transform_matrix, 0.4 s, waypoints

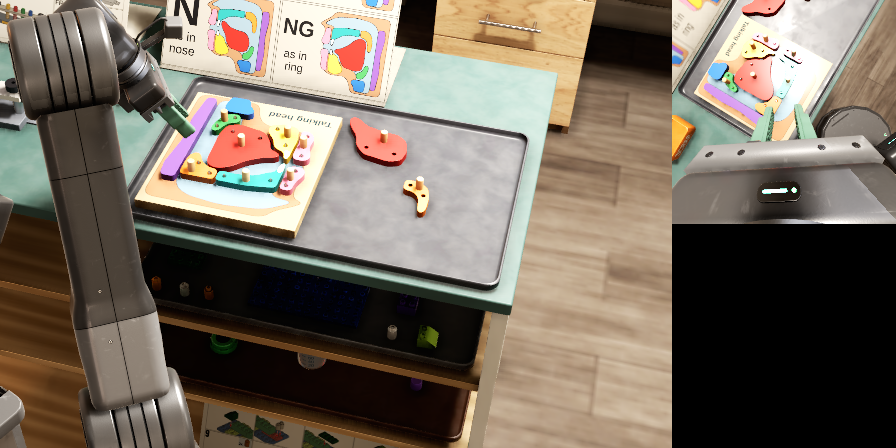R 471 309 167, 43 -28 -86, -54 -84 0, 29. Base. Camera -416 -621 1168, 59 43 -69, 60 -80 2
matrix: 0.722 -0.538 0.434 0.471 -0.460 -0.843 -0.279 0.309 0.516 0.002 -0.856 0.167; gripper: 0.029
base: 0.000 0.000 0.000

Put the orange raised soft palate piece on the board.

matrix: 0.722 -0.540 0.433 0.449 -0.461 -0.842 -0.282 0.291 0.517 0.005 -0.856 0.168
